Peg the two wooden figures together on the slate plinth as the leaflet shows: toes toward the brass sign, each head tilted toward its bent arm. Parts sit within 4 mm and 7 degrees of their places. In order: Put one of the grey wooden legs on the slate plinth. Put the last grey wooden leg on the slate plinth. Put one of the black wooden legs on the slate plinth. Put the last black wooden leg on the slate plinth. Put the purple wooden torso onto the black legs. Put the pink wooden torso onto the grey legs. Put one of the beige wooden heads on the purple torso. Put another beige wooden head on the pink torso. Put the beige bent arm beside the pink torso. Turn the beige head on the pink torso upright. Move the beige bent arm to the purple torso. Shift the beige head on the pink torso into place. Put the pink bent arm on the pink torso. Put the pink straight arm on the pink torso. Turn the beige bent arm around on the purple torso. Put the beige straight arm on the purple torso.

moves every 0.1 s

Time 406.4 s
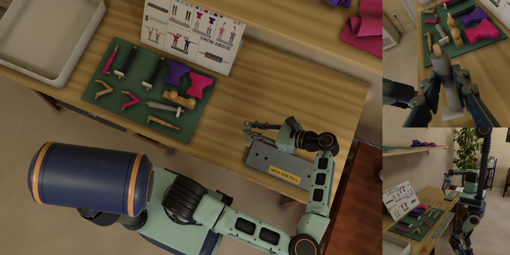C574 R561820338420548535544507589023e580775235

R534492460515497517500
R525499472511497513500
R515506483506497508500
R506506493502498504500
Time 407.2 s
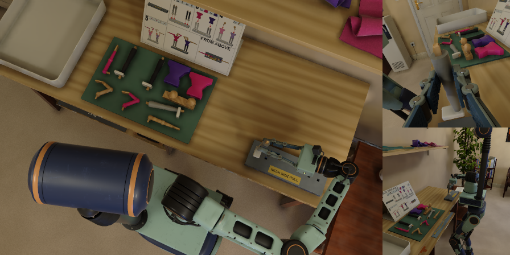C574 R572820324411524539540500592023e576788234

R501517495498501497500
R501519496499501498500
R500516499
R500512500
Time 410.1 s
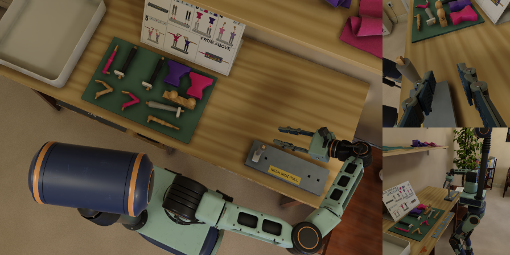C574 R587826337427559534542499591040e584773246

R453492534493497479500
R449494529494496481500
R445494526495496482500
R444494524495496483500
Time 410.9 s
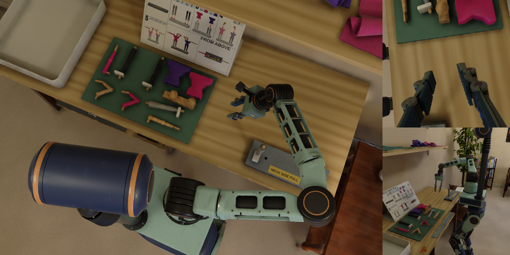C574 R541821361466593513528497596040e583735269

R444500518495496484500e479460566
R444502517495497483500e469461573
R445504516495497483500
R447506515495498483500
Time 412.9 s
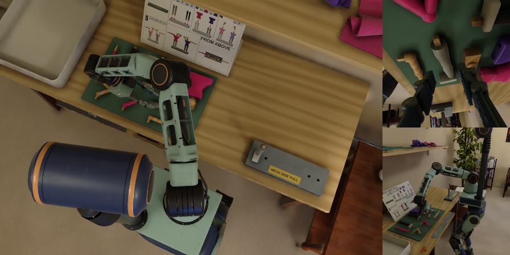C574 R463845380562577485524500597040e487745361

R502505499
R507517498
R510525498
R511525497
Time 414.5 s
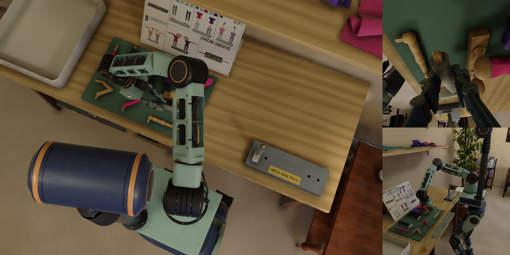C574 R473840372553582480531504595022e504735358

R531459466495515516500
R532459464494516517500
R533459463494516517500e573469450
R534462465495515517500
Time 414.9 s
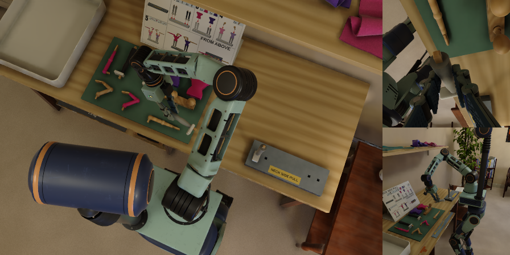C574 R487822357525591466548519586022e535718340

R535466466496513516500e557474434
R536471467498511515500e546476428
R536476468501510514500e541484425
R538482469503508512500e537493422
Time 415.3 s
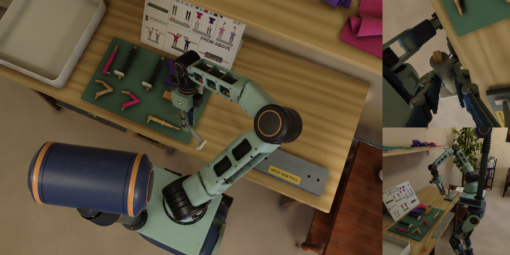C574 R503809342498593464556531577022e557707308

R540487470505506511500e531500420
R541492472507504510500e519501420
R544496473509503509500e514507417
R545500473511502508500e511519416
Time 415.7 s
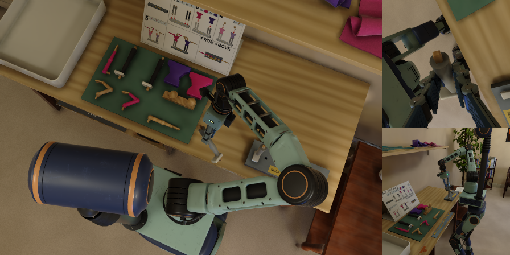C574 R521805329480595476557531576022e568708271

R550505472514500508500e506532411
R553510472516499507500
R554514473518498505500
R556517476520498504500
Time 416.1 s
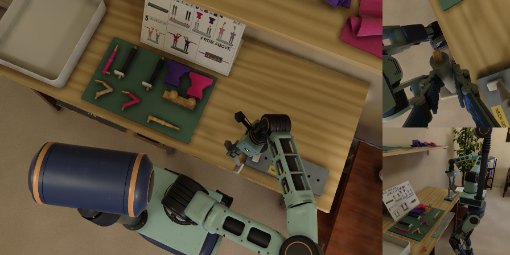C574 R544809317470595499553518583022e567726231

R557518478521498505500
R558517481520497508500
R560515488520496511500
R554513499517495516500
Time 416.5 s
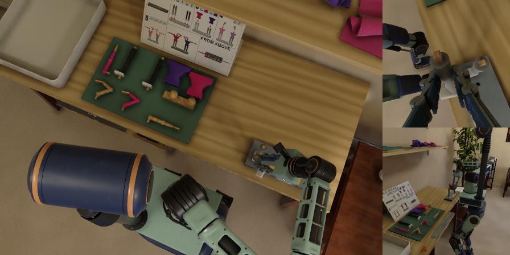C574 R569816308457586527548496587022e561753210

R539507519511494521500
R524505531506493521500
R512509527502494515500
R505511517500497509500
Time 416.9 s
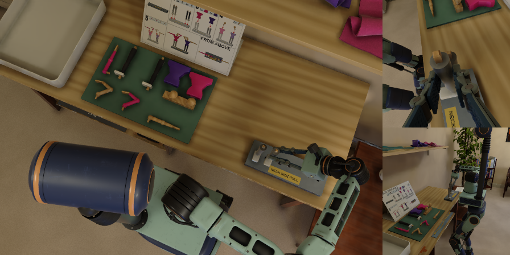C574 R581819317432567532541499591022e575768226

R502506508500499504500
R500502503
hold
hold
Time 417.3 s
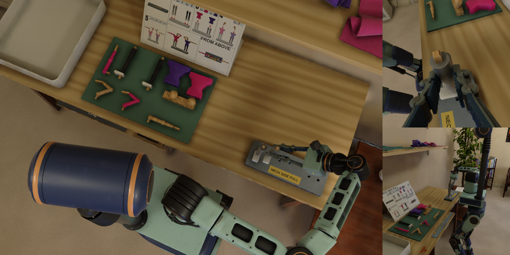C574 R582821319430564531540500591022e577770229

R500507500499500498500
R500514501499500497500
R500516501
R500514501
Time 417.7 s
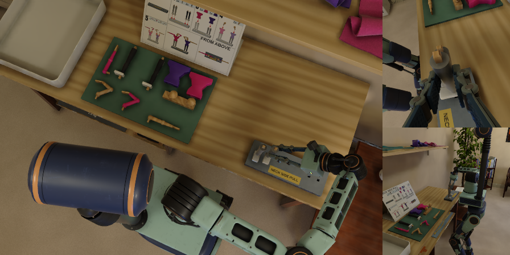C574 R582825319431566530540500592022e577771229

R500511500e500509501
R500508500
R500506500
R500505500
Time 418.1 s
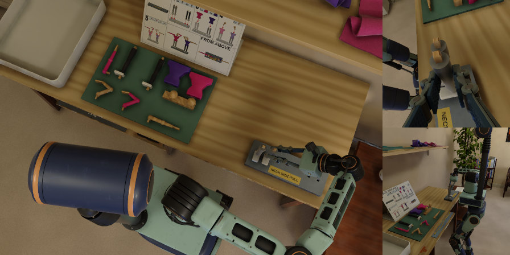C574 R582829319432566530540500591022e577774229

R500505500
R500505500
R500503500
hold
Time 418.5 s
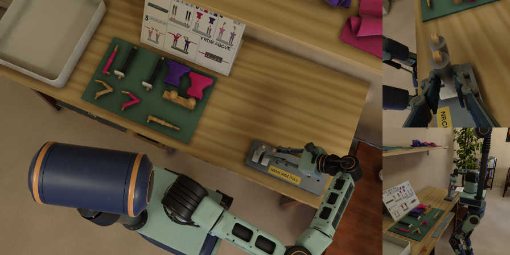C574 R582831319432566530540500591022e577775229

hold
R500505500
R500509500
hold
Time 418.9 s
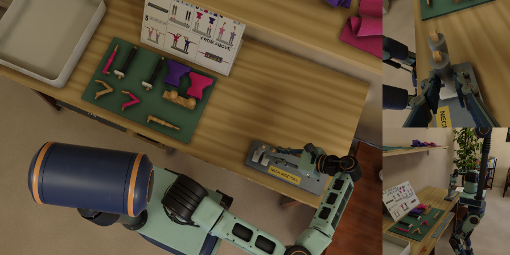C574 R582833319432566531540500591022e577776229

R500501500500499500518
hold
hold
hold
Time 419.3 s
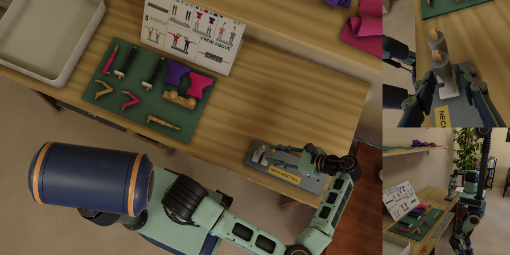C574 R582834319431566530540500592040e577776230

R501498500
R509490496
R517480492499501500500
R517469492495504499500
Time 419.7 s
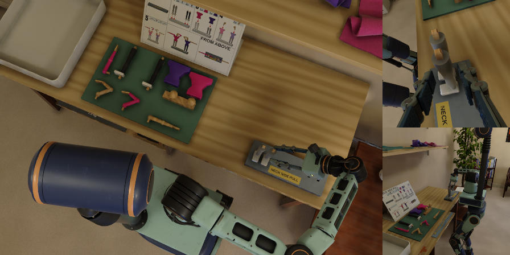C574 R586829317431566530540500592040e577773230

R510461495489508498500
R495455503483512497500
R480455513479515496500
R465469525480514495500
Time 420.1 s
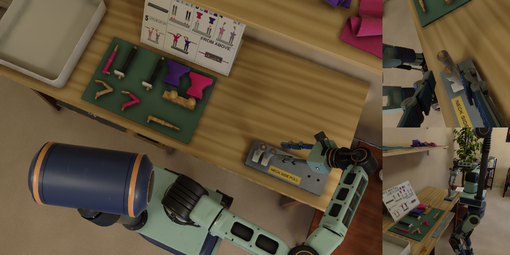C574 R584811319440576525556518581040e576753230

R455484535484512495500e499461515
R451495539487510496500
R451500540489509497500
R452504541491508497500
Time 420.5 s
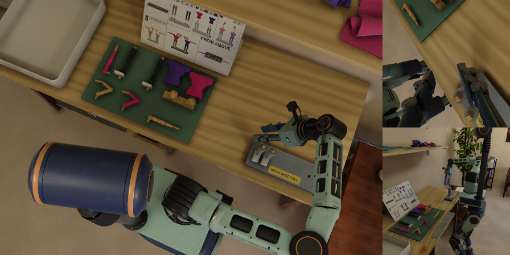C574 R564807335449584516569530565040e577737240

R453507541492507497500
R453508541493507497500
R453509541494507497500
R453510540494507497500
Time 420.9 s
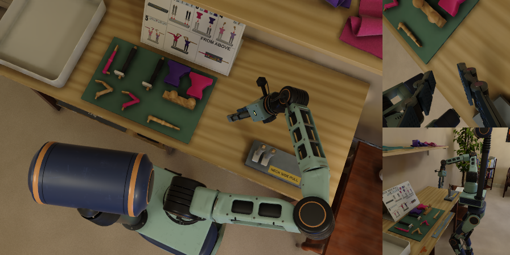C574 R543810353455588511577533554040e579727261

R453510540494507496500
R452511541494508496500
R452511541494509496500
R452512540495510495500
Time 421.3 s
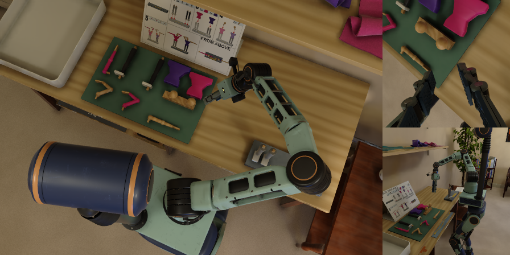C574 R522814371461592506585534541040e574720289

R451513540495511495500
R452513539495511495500
R451513539495511494500
R451514538495512494500
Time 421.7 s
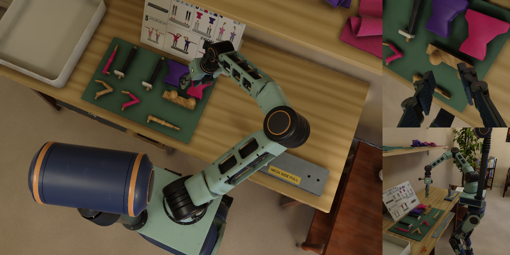C574 R501820388469595503593530523040e560716317

R451515538495513493500
R451515538496514493500
R450516538496514493500
R451517537496515493500
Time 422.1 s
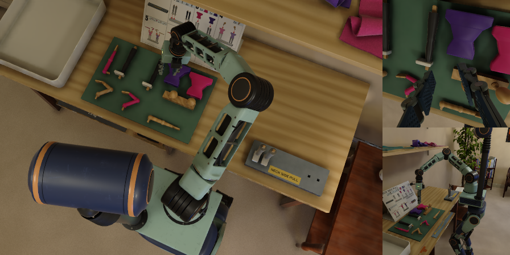C574 R479826405478598501598522502040e538719340

R451518537496515492500
R450517537497515492500
R451518536497515492500
R454518534497514493500
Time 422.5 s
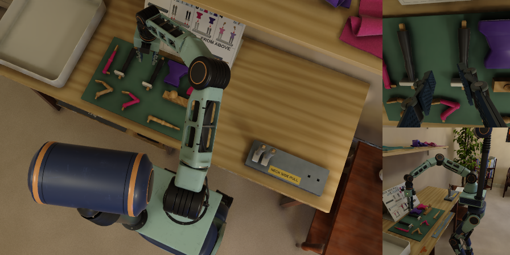C574 R457833421489599498597510478040e511731356

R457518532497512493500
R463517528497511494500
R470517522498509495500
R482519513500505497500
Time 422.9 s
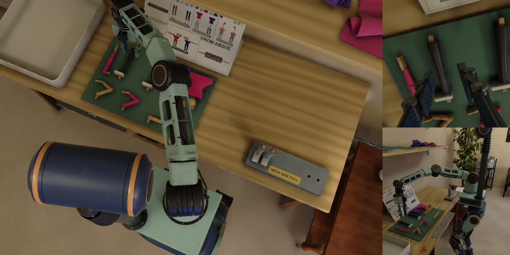C574 R440839433496600493592501462040e484753362

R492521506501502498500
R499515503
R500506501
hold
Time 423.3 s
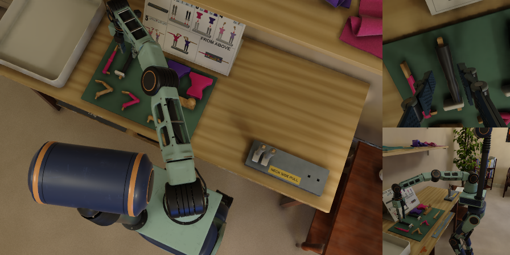C574 R438845434497600494592500460040e478760362

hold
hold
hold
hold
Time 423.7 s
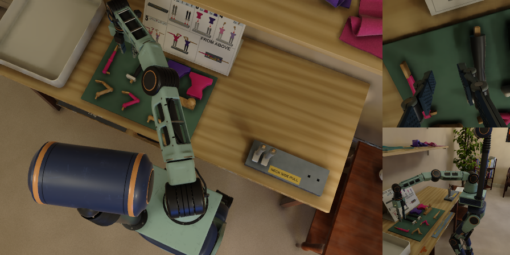C574 R438845434497600494592500460040e479759362

hold
R509500496500502500500
R518500492500505500500
R526499490500506500500
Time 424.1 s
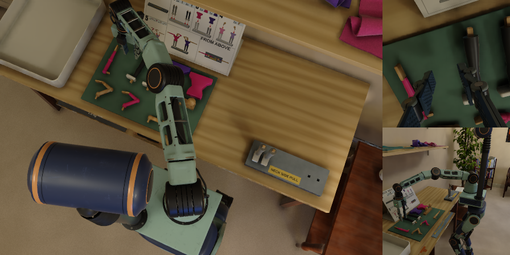C574 R442845433497600494590500457040e485754362

R527500488499506500500
R523500489499505500500
R516499493500504501500
R508499496
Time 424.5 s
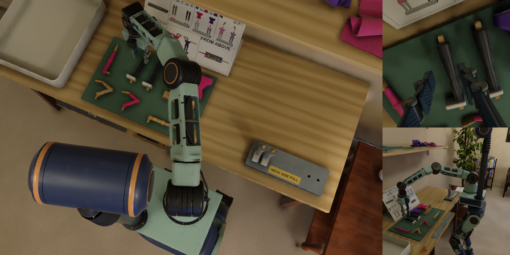C574 R452845428496600494587500450040e496746362

hold
hold
hold
R501512500499499499500
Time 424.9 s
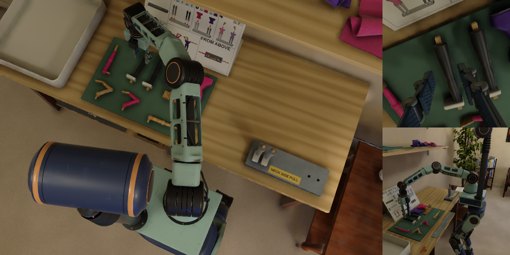C574 R452845428496600494586501450040e497745362

R501524501500498499500
R500527500500498500500
R500521500500499500460
R500512500
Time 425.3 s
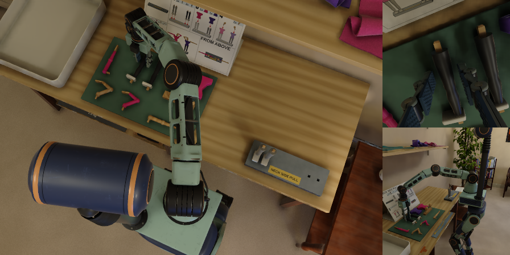C574 R453855428497600493587500452039e496752363

hold
hold
hold
hold
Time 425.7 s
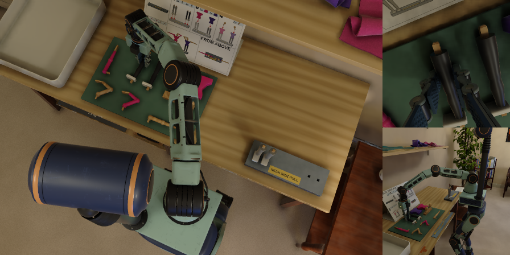C574 R452856428497600494588500452022e496753363

R500498500
R500488500
R502476500501500501500
R511469501506500502500
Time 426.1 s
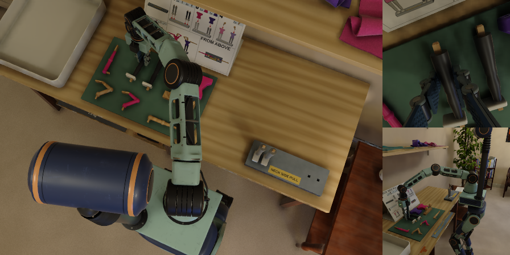C574 R453851428497600495587500452022e497749362

R522468501511501504500
R534467501517501506500
R542468501521501507500
R547470501523500508500
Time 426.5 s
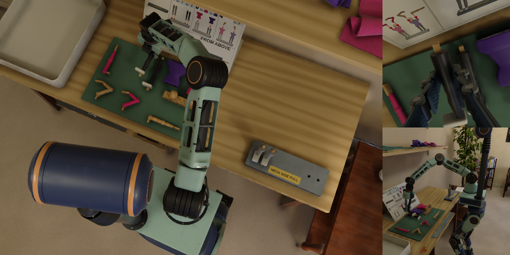C574 R467837429490597520586519453022e516725352

R548475500523498507500
R548481499522495506500
R546486499521493505500
R544491499520491503500
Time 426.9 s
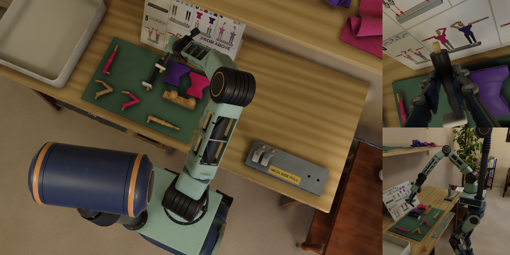C574 R488828428479584550586540469022e529708336

R540494498518489502500e500487487
R534497498515490501500e509498493
R529499498512491501500e515504496
R516500499507495500500e510504499
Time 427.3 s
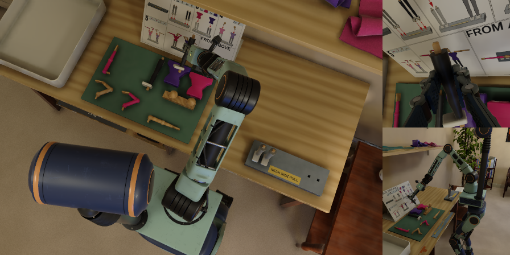C574 R503826426468570564588547493022e531706332

hold
hold
R499500501500500500500
hold
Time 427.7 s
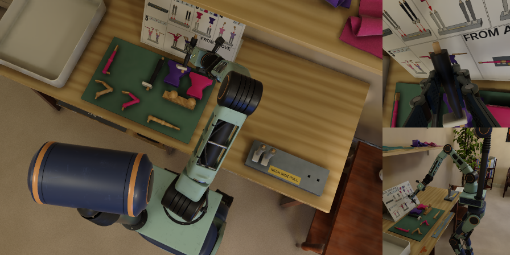C574 R504826426467568565588546496022e532706332

hold
B499498500
B498494500
B497490500
